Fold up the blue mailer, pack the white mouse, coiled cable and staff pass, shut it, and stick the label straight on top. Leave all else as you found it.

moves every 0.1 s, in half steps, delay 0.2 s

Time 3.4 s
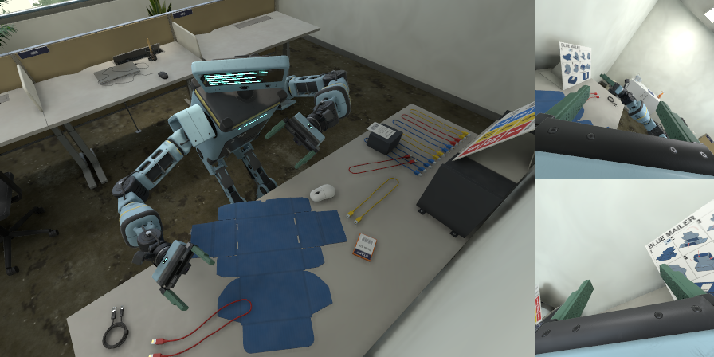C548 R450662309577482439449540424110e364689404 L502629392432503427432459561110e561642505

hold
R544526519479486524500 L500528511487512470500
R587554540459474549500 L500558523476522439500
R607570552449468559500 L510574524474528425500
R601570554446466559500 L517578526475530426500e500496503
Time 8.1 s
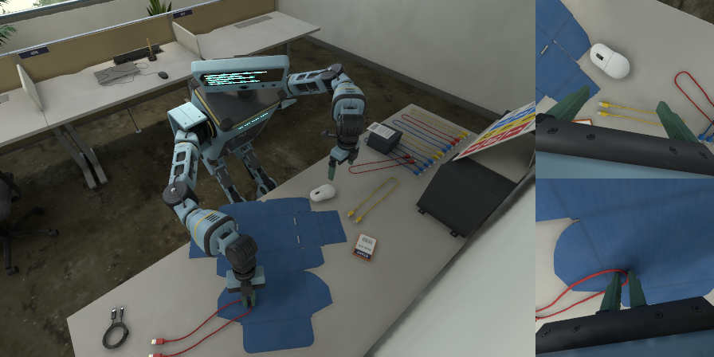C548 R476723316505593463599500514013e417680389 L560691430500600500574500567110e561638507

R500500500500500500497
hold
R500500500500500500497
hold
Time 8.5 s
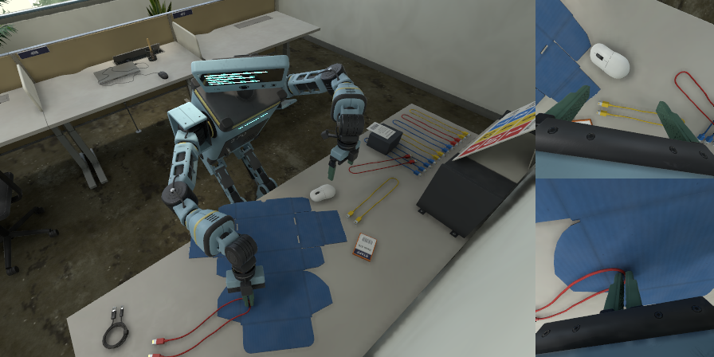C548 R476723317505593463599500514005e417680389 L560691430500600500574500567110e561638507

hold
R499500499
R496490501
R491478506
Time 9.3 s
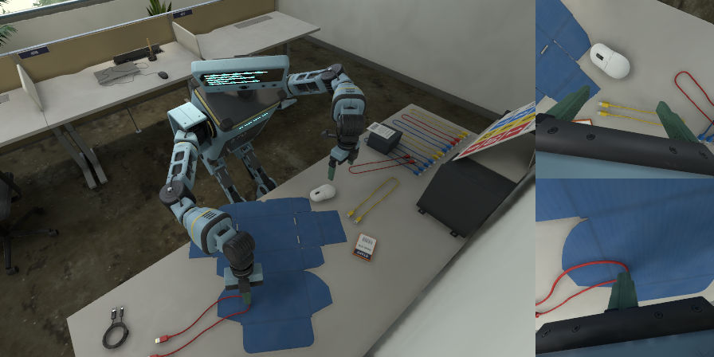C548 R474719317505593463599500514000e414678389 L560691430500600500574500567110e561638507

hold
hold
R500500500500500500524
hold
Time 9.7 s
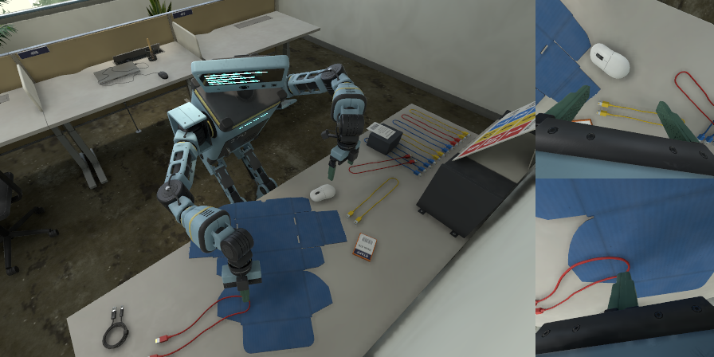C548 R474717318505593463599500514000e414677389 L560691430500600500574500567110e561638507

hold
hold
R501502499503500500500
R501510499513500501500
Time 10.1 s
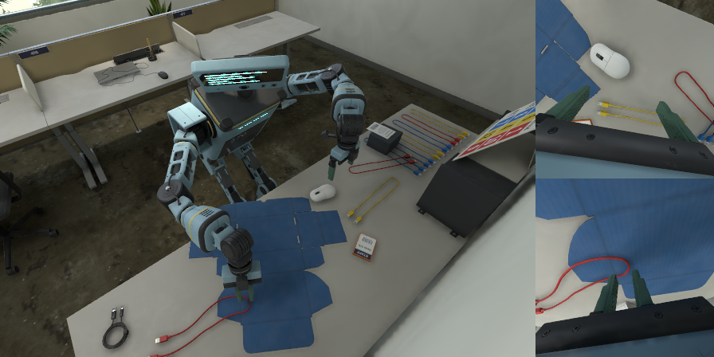C548 R474717318505593463599500514024e414677389 L560691430500600500574500567110e561638507

R504518499524500504500
R504522499524500504500
R504520501517500503500
R500518500
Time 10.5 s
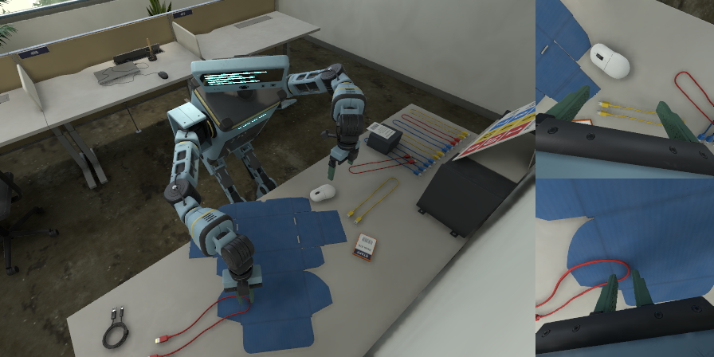C548 R474720317504596474599500514024e420677389 L560691430500600500574500567110e561638507

R500514500503500500497
R500514500
R500514500
R500510500
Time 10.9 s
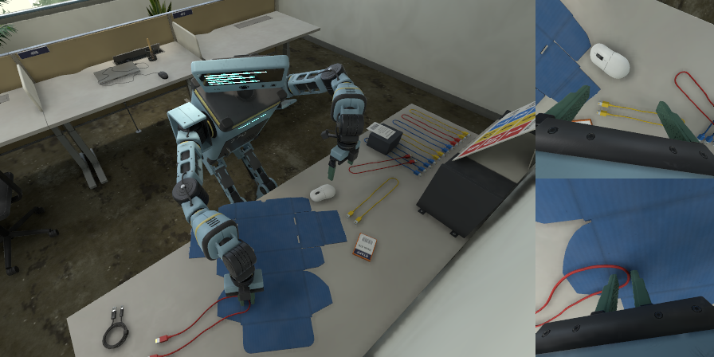C548 R474723318503598479599500514021e426677390 L560691430500600500574500567110e561638507

hold
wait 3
R503502500500500500497
R506502500
R504504499501500501497
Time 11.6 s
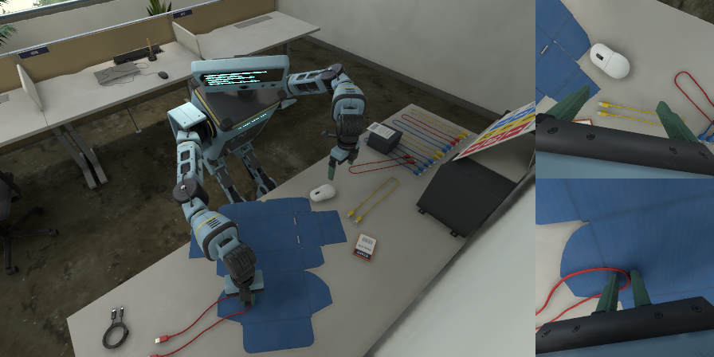C548 R475725318503598479599500514021e426678390 L560691430500600500574500567110e561638507

hold
R501504499500500500497
hold
R500504500499500501497
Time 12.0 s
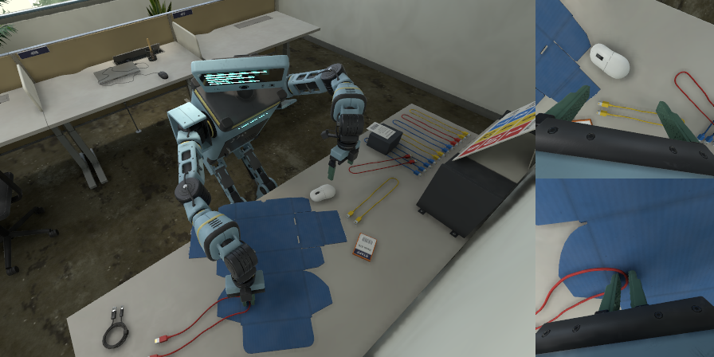C548 R475725318503598480599500514015e428677390 L560691430500600500574500567110e561638507

hold
R499504499500502500497
hold
R499504499500500500500
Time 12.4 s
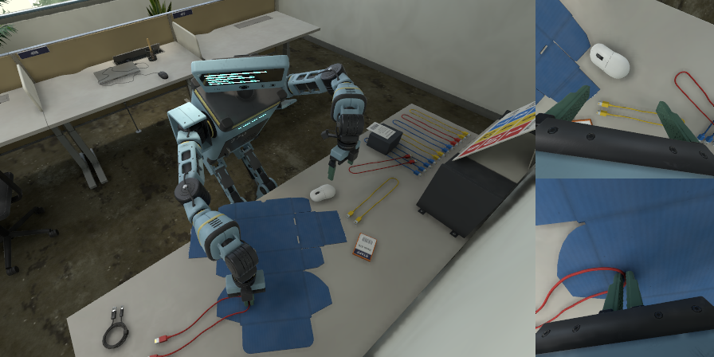C548 R476725318503598479599500515007e428677390 L560691430500600500574500567110e561638507

R497502500
R496490501497500500500
R491478503497500500506
R491468506496500499500
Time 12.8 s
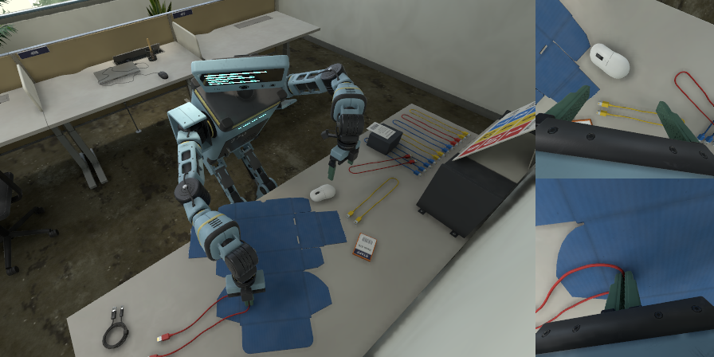C548 R476725318503598479599500514004e428677390 L560691430500600500574500567110e561638507

R491470506496500499500
R494482503
hold
hold
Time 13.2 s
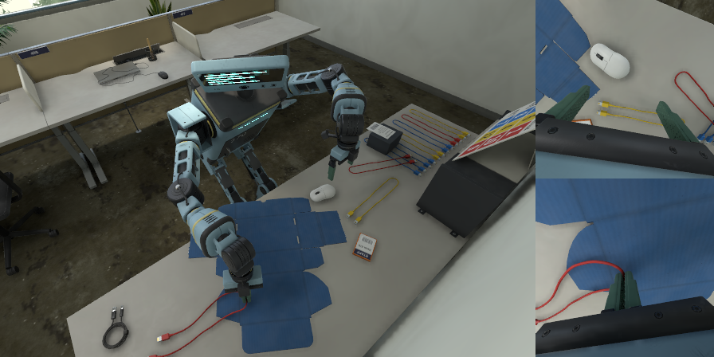C548 R474719319504597476599500514004e422676389 L560691430500600500574500567110e561638507

hold
hold
R480496520500494500500
R457492539497486500500
R439490552497480500500
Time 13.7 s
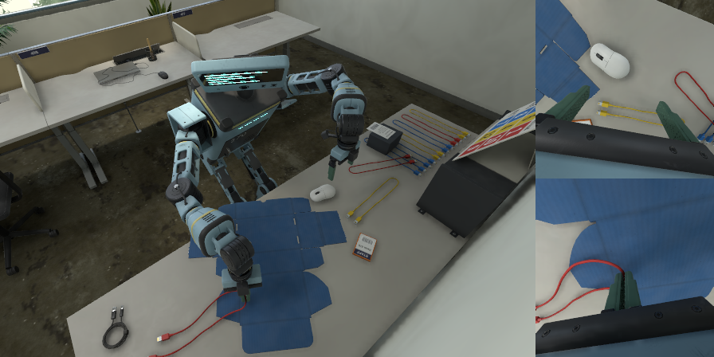C548 R473719319504597476599500514004e421676389 L560691430500600500574500567110e561638507

R435490559499478499500
R433490558499478499500
R429494553500478500500
R422498546501480499500
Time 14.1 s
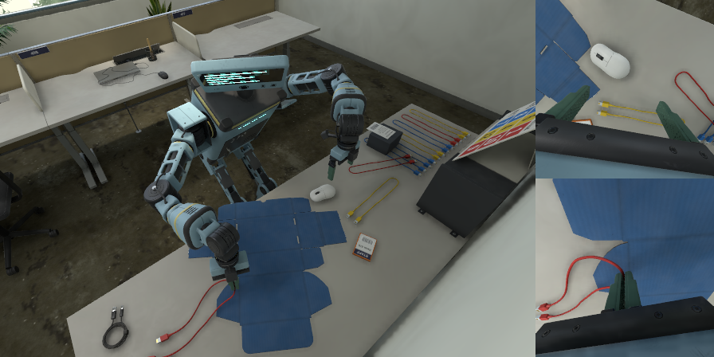C548 R463716329507596474596500527004e399678389 L560691430500600500574500567110e561638507

R418502539501482499500
R415506533501482499500
R414510526501482501500
R412512522501484501500
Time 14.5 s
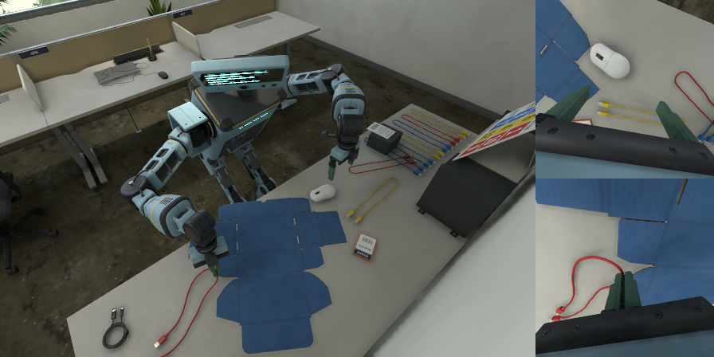C548 R447715339511596474591500541004e378678395 L560691430500600500574500567110e561638507

R418512519500486500500
R426516516501486499500
R438522514501488499500
R449528508500490500500
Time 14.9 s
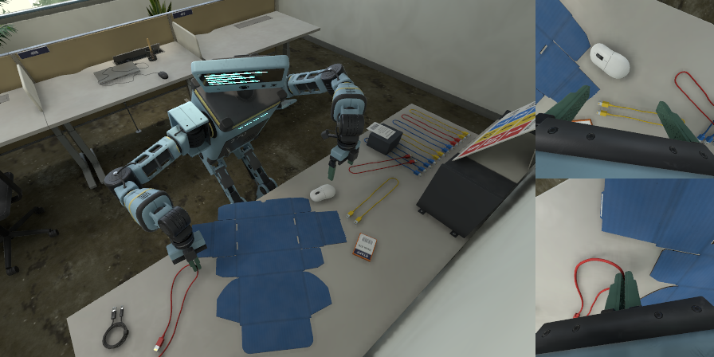C548 R428718344514596476586500552004e361676405 L560691430500600500574500567110e561638507

R458532503500492500500
R470526501501494501513
R486512500
R497502500500500500500
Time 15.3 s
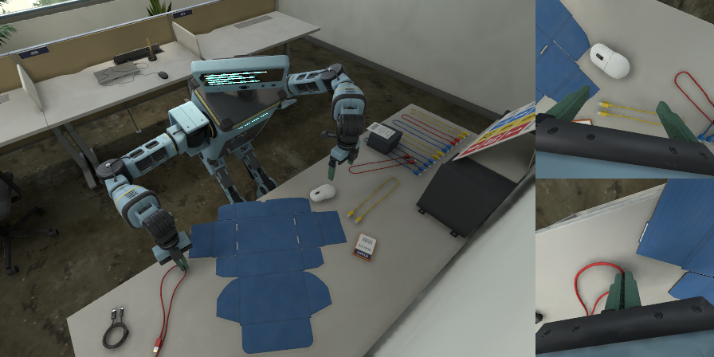C548 R417723346516596477581500558004e353674412 L560691430500600500574500567110e561638507

hold
R500492500
R500474500
R501460499
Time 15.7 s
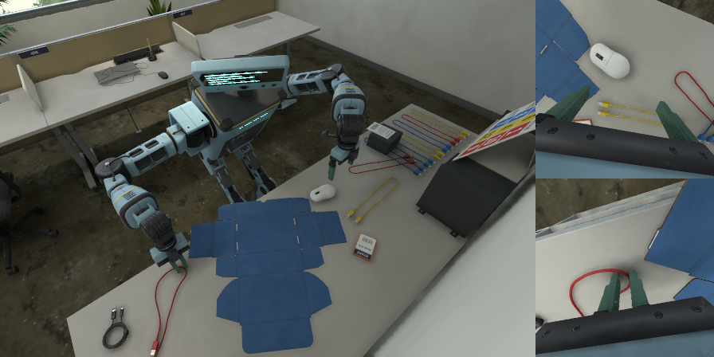C548 R415725346516596478581500559017e352673413 L561691430500600500574500567110e561638507

R501458499
R500468500
R500484500
hold
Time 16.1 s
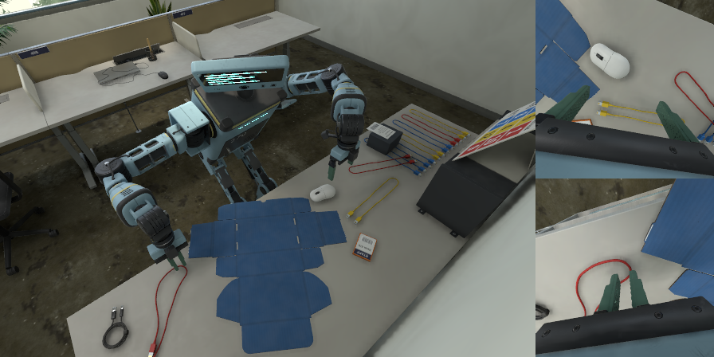C548 R415718346516596478581500559017e352673412 L560691430500600500574500567110e561638507

hold
hold
hold
R534492537503516497504
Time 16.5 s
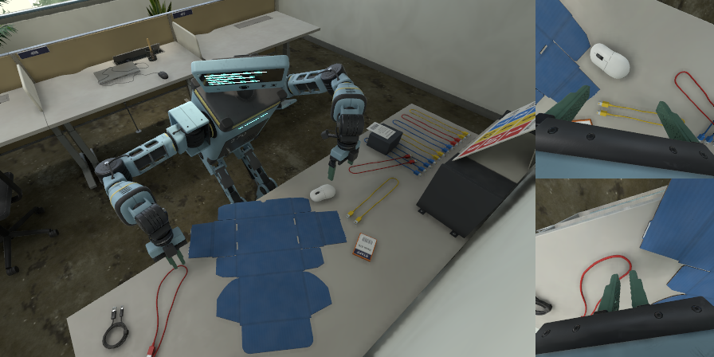C548 R415716346516596478581500559017e353673412 L560691430500600500574500567110e561638507

R569484575507532493508
R583478592509536492500
R580478590509536492504
R580478590509538492500
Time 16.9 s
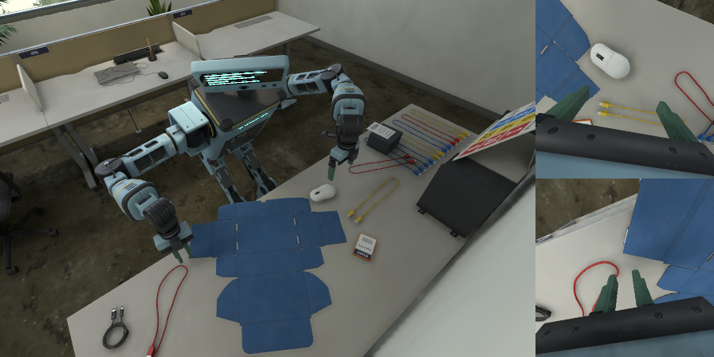C548 R422714354516596478587496549025e353673412 L560691429500600500574500567110e561638507

R581480591510538490504e538504468
R581480591510538490500e547500462
R580480590510538490504e558500459
R580478590510538490500e570498457
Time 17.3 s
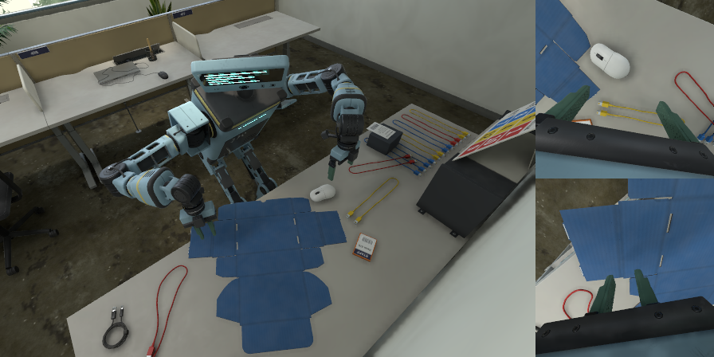C548 R440710373517596480596488524033e359674407 L560691429500600500574500567110e561638507

R581478588510538490504
R583478590509538492500
R583480590509536492504
R583480590510538490500
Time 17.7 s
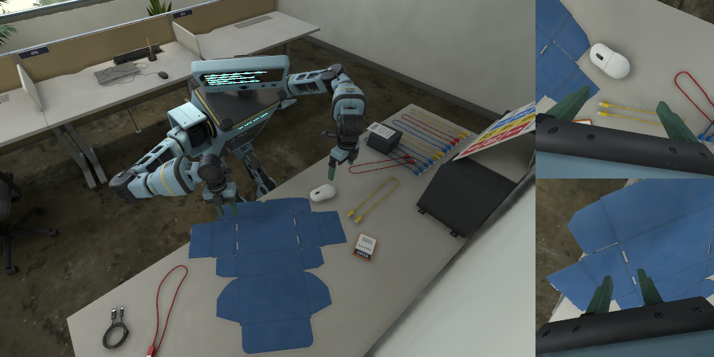C548 R455706390519597481598481499041e374674397 L560691430500600500574500567110e561638507

R580480590510538490503e615482474
R580478590510538490500
R581478588510538490504e624468495
R581480588510538490500e619452506
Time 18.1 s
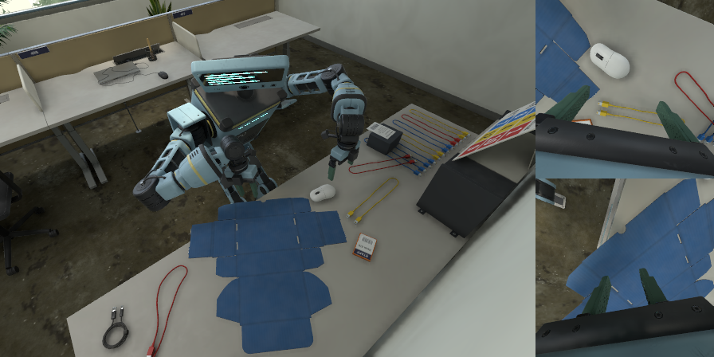C548 R475701412520596483591475468048e398672389 L560691429500600500574500567110e561638507

R580480590510538490504e614438519 Le500500500
R583480590509538489500e616448529
R576480583507536490500e607460535
R548488551506522494500
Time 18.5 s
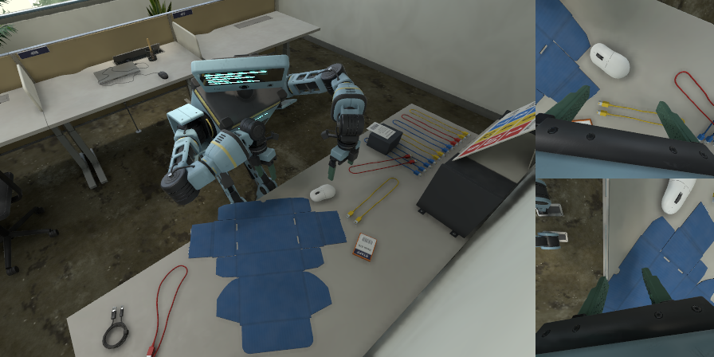C548 R493696431522596484577473442056e424662391 L560691429500600500574500567110e561638507

R515496518
hold
hold
hold
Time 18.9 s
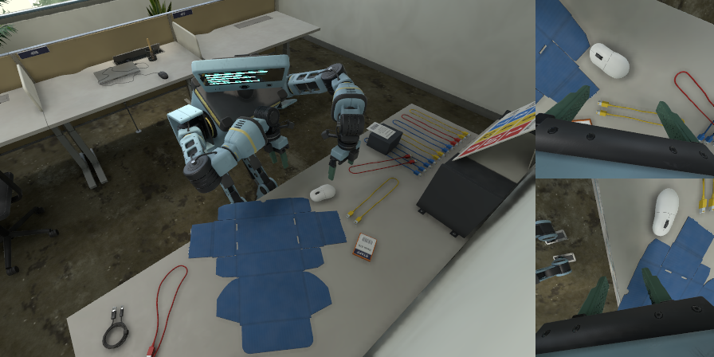C548 R504694442523596484565473429056e440656396 L561691430500600500574500567110e561638507

hold
B501501497
B502503488
B504506475
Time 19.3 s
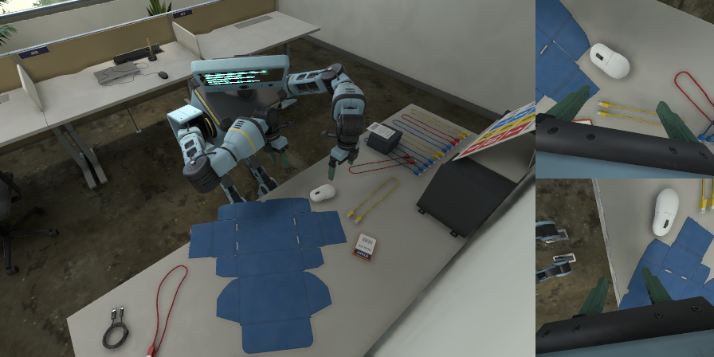C548 R503694442523596484565472429056e439657396 L561691430500600500574500567110e561638507

B507509462
B510511450
B512513440
B513515432
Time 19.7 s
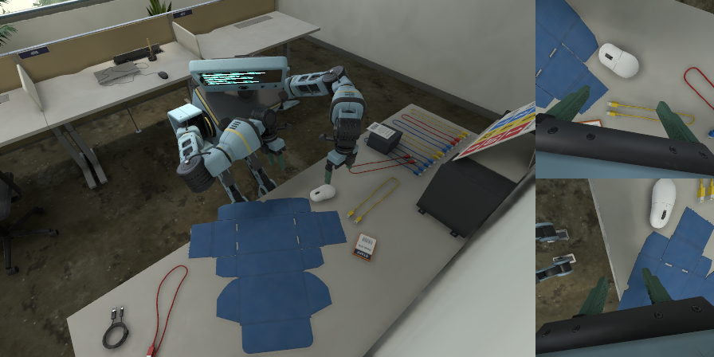C548 R500693439522596483560472425056e433657396 L556691422500600500579500562110e562638499

B513516428
B514517425
B515517424
B515516426
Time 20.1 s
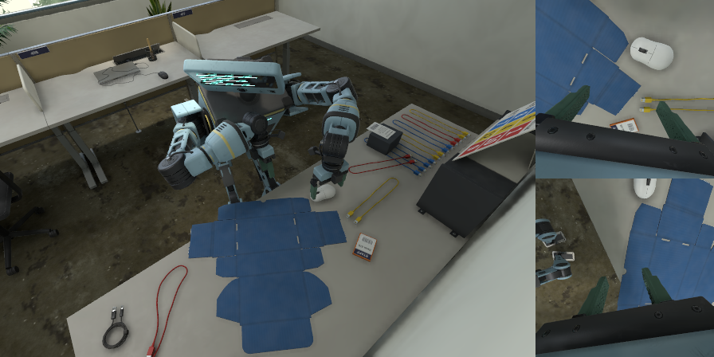C548 R490694429519596479544472415056e416657401 L542691402500600500589500545110e562638477

B514515430
B512514437
B510512446
B507510457
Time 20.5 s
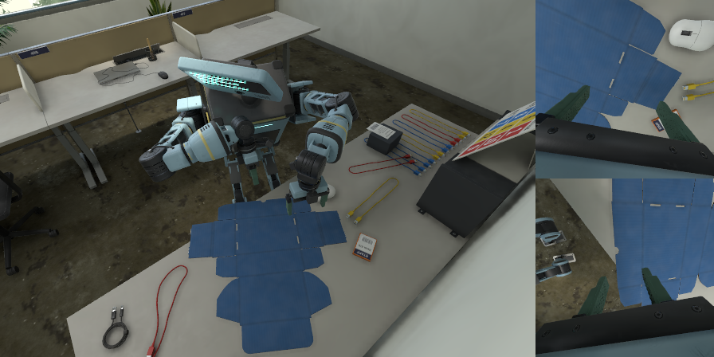C548 R478694422514596475527472408056e398657410 L524691386500600500596500527110e557638452

B505507469
B503504482
hold
hold
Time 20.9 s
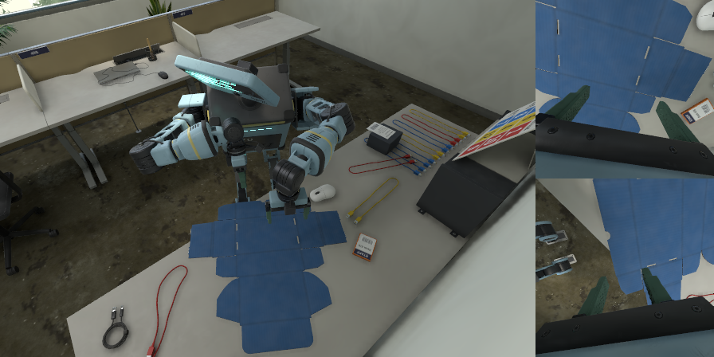C548 R467694419510596474512472405056e388657418 L506691375500600500599500511110e551638438

R500500500
hold
hold
R497528500 L499552501500500500472
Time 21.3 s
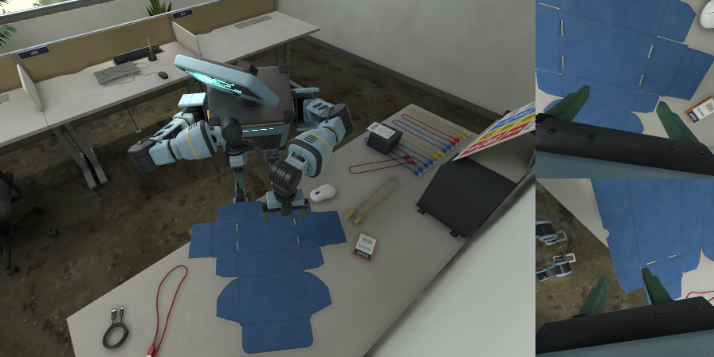C548 R466694418510596473511472404056e387657418 L505691375500600500599500510110e551638437

R497554500 L497602503500500500460
R497562500496500499500 L496620501500500500460
R497556500492500497500 L497604500500500500500e506540486
R497552503487500499500 L497590503e501532490
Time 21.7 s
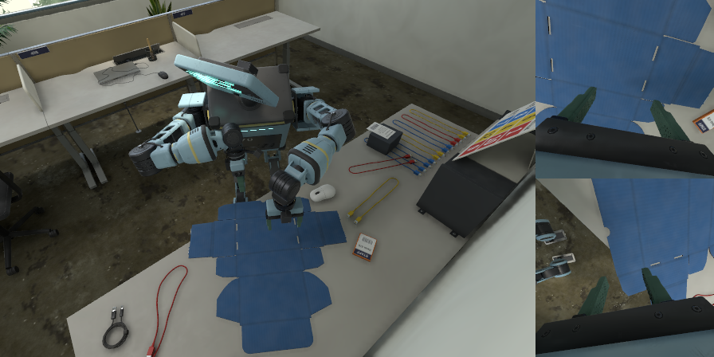C548 R466701418510596473511472405056e387660418 L505705375500600500599500510083e553643435

R499550501483500497500 L499574501
R501546501482500498500 L500554500
R500540503482500498500 L500538500
R500524503 L500518500
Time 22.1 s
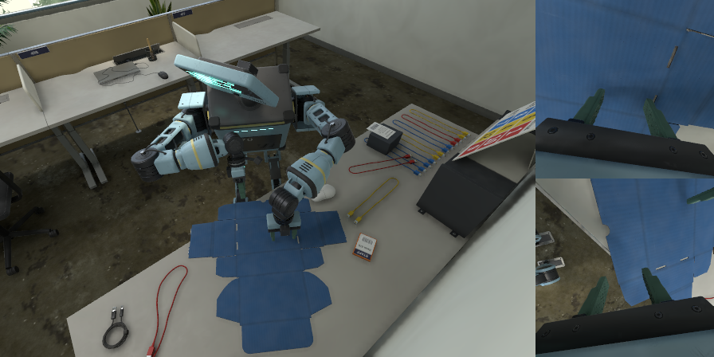C548 R466712418511592463510462408056e386666417 L504723375500600500599500510065e553651432

hold
hold
hold
R496504501496500499500 L491508511500502500500
R493506504493500499500 L483510523500504500500
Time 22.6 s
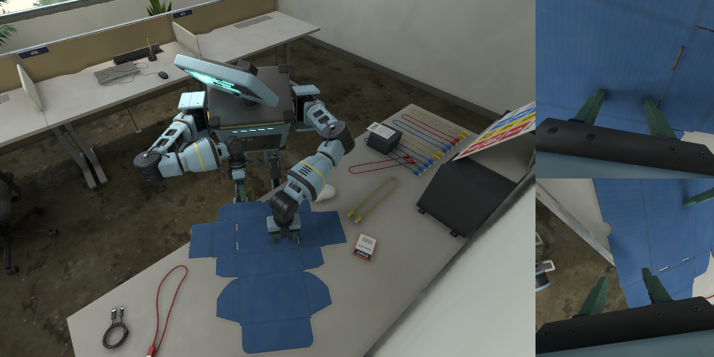C548 R466716419512590457510456411056e387669417 L504726375500600500599500510065e553653432

R490508507492500500500 L476510532501506499500
R490508507490500499500 L474510534503508500500
L483510523
hold
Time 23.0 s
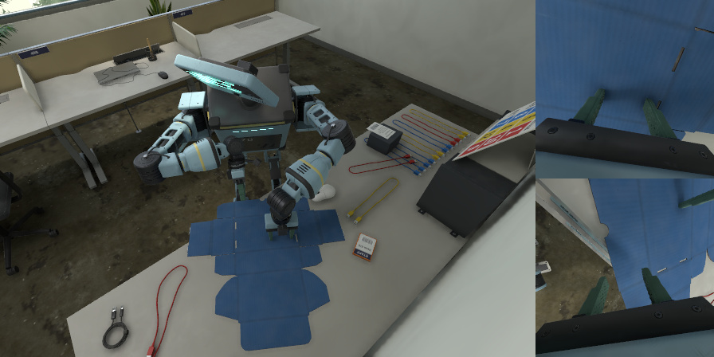C548 R464717420512588453509452413056e386670417 L502726378500600499600500508064e554652432

hold
hold
R503514492489500500500 L499512504
R507528484479500498500 L499514504
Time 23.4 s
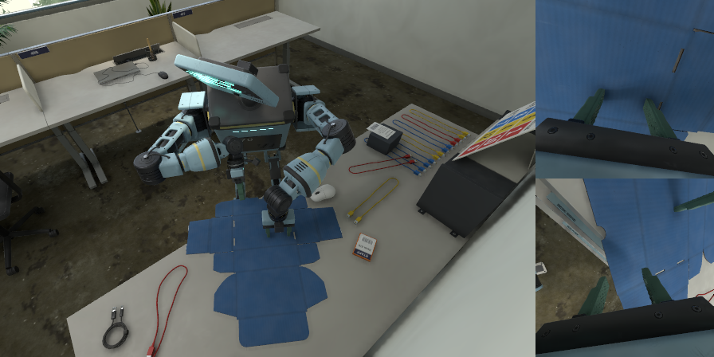C548 R464718420513586451509450414056e386670417 L500726381500600500600500506065e554651432

R507536479484498498500e509516497
R506536475496498499497
R504518479504500499500
R503496486511498497495
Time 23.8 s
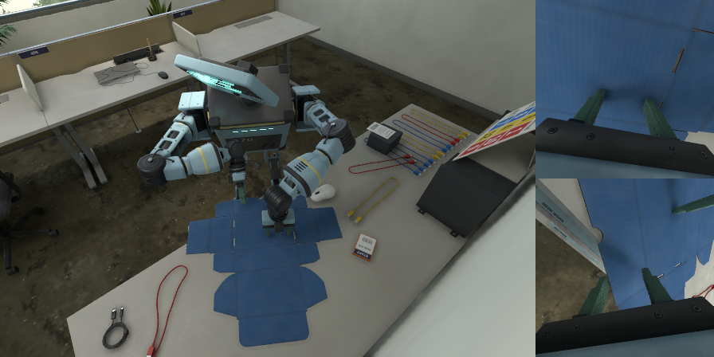C548 R465724417513581443509441419056e388673416 L500726381500600500600500506065e554651432

R503468489518496496500
R503448486524496493492
R504442479528494489500 L499514504
R506446469531492486500
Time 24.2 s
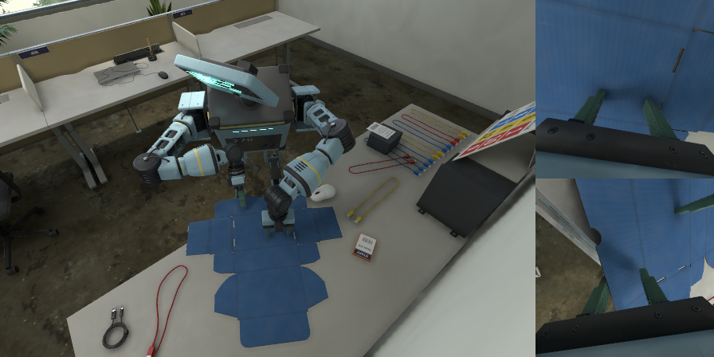C548 R465722415516586452510450414043e384673417 L500726381500600499600500506065e554651432

R507454462534494486500
R506464458535494485500
R506476452537496486500
R505484448535498487500
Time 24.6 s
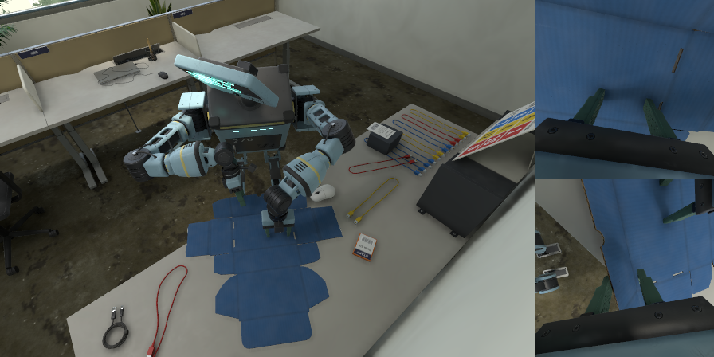C548 R466712409526593474511471405041e376670420 L499726381500600499600500507065e554651432

R509492446533498487500
R509500443527498490500
R507510439517500494500e524506490
R507520439508500500500
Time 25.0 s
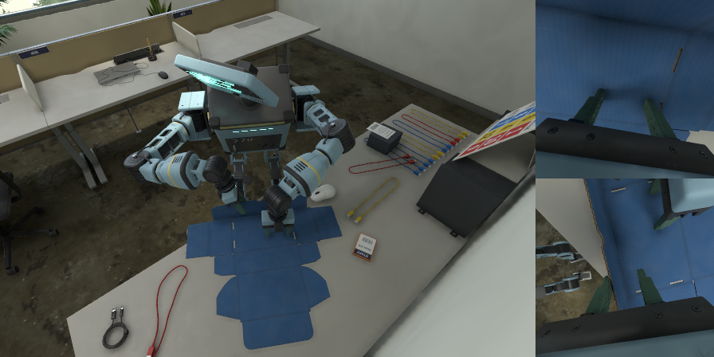C548 R467709398535594498511494401041e376673421 L499726381500600499600500506065e554651432

R506532443
R506542449
R505548459
R503548469
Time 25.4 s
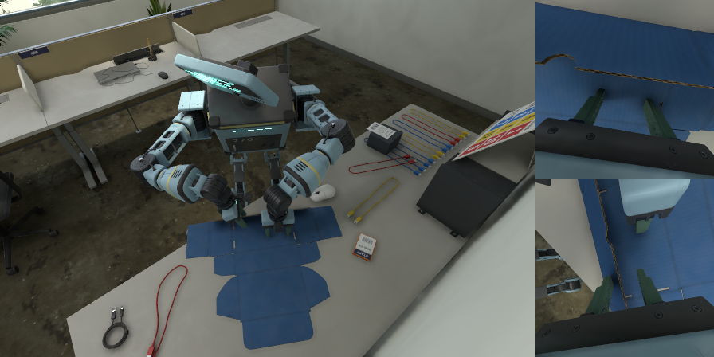C548 R469713386535593505511501401041e381675418 L499726381500600499600500506065e553651432

R502544476497502500500
R500536486
R499508504
R496480524
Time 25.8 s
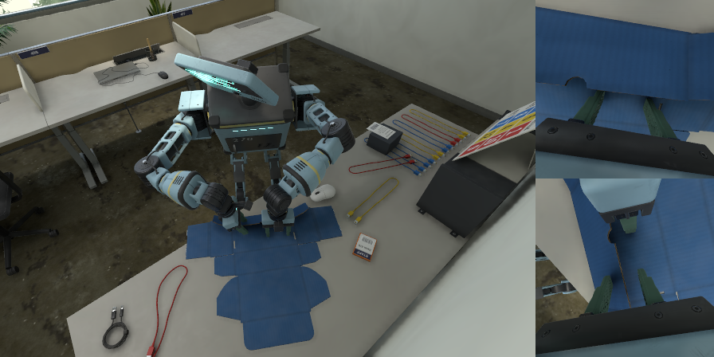C548 R469716383536593506512502401043e384677418 L499726381500600499600500506065e553651432

R493464547494500500500
R493464561494500500500
R494482565492500500500
R497502559492500500493
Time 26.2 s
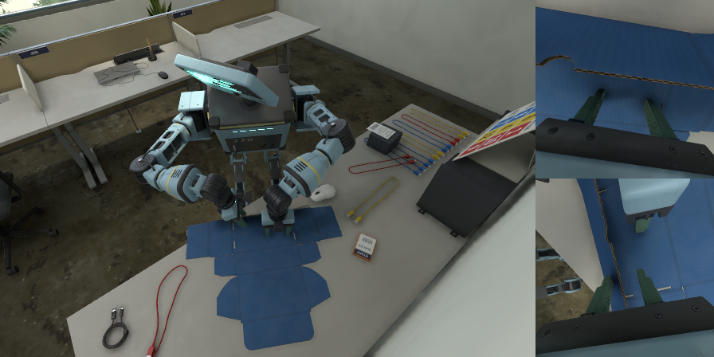C548 R468712388536593504511500401041e381675418 L499726381500600500600500506065e554651432

R498530547499500499500
R500548534506500500500
R500538517
hold
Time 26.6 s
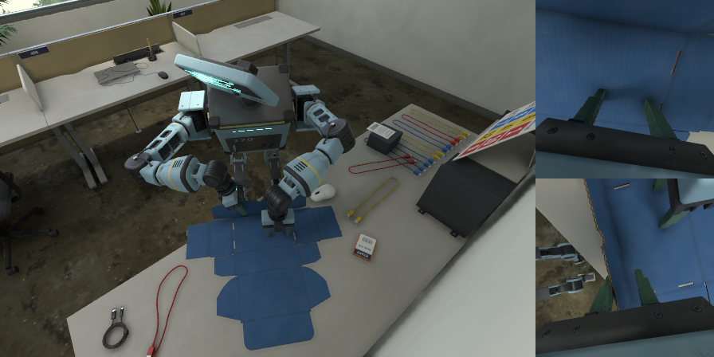C548 R467714401536593501511497401034e375675421 L499726381500600500600500506065e554651432

hold
R500500497500500500466
hold
hold
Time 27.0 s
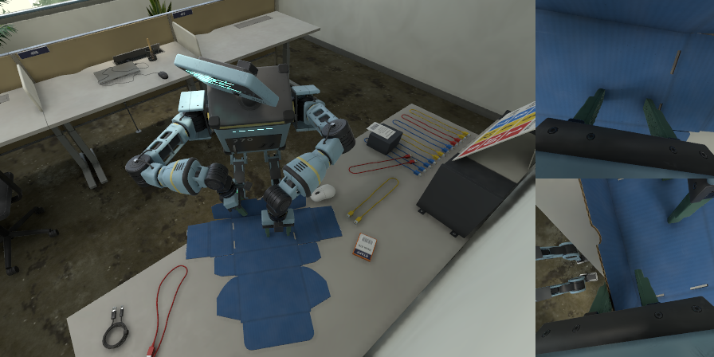C548 R467717403536593502511498401034e375678421 L499726381500600500600500506065e554651432

hold
hold
R500502503503500500500
hold
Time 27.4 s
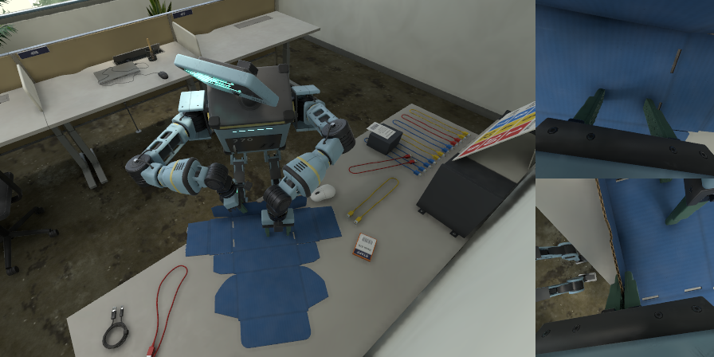C548 R468717402536593501511497401003e375678421 L499726381500600500600500506065e554651432

hold
L507472501500500500488
L514432509499498501471
L528414528497496508500e554450534
Re497494500 L541428553498496516469e583452550
L552440572497494523500
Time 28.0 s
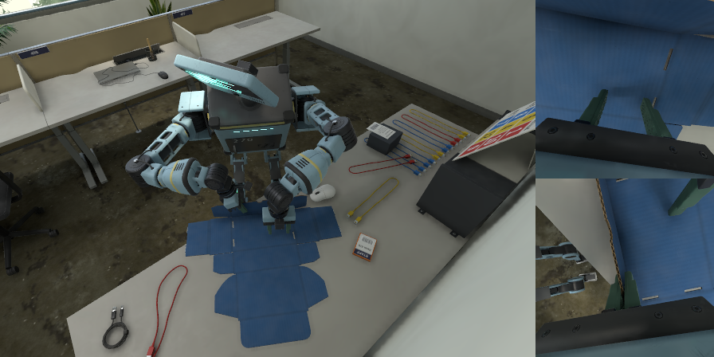C548 R468717402536593502511498401003e375678421 L501719382500600500600500506048e556648434

L556448582497492525479
L557456587500494525500
L553468588500494523500e611526581
L545492588500496514500e590534571
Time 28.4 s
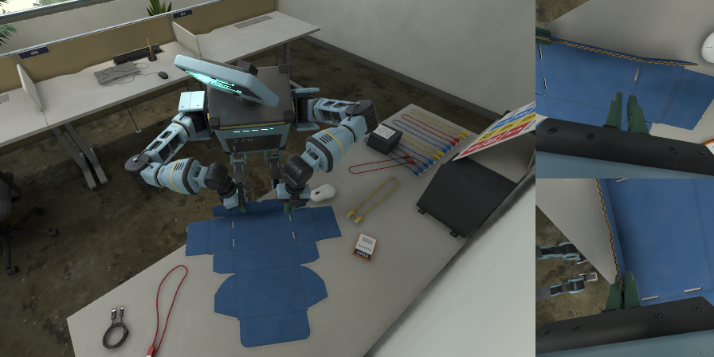C548 R468717403536593502511498401003e374677421 L511706396485599497598515510003e577640447

L535520584e569548553
L517548554e541548524
L507566518e516536502
L510548479e500522489
